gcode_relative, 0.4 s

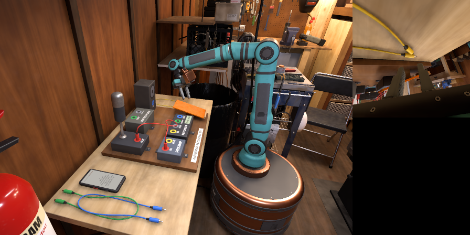R 498 209 66, -63 35 -69, -49 -87 0, 28. Camera -137 1185 596, 51 -70 -51, -80 -60 2

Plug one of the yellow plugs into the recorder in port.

G91 G1 X0.7 Y0.4 Z-1.1 A0.1 B-0.3 C-0.1 S27.6
